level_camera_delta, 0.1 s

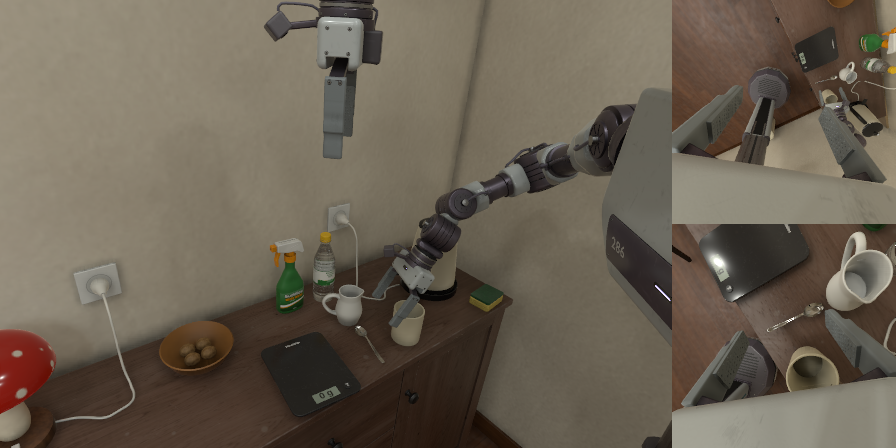R 156 623 818, -49 86 -14, -27 0 96, 104. L 11 134 535, 0 100 0, 14 0 99, 104. Camera 754, 2 44 90, 100 -5 0

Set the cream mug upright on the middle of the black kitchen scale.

R547497528500487500500 L499500499500500500500
